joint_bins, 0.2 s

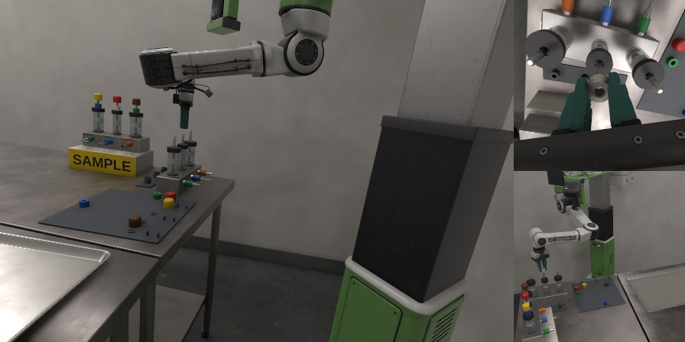R joints -71 76 83 99 -77 -99 -101, 765 160 244, 0 0 -100, -96 27 0, 23. Torso joints 557. Base. Camera -314 545 373, 79 -56 -24, -55 -83 12

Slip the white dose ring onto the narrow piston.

128 126 130 127 130 129 129 39 128 128 128 128
